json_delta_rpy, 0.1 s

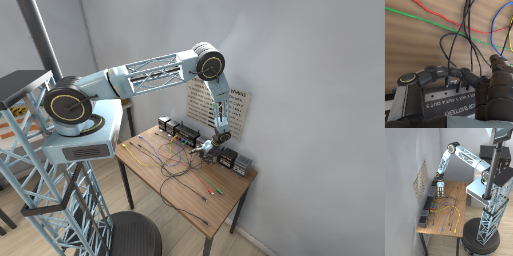R 642 182 45, -27 20 -94, -61 72 33, 0, tips 0 -13 158, 30 100 174, 0 8 160, -30 95 176. Base. Camera 322 -640 881, 22 81 -55, 97 -23 5

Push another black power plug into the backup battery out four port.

{"arm": {"position": {"x": 5.9, "y": 4.3, "z": -2.6}, "rotation": {"roll": -0.2, "pitch": 0.0, "yaw": 0.4}}}
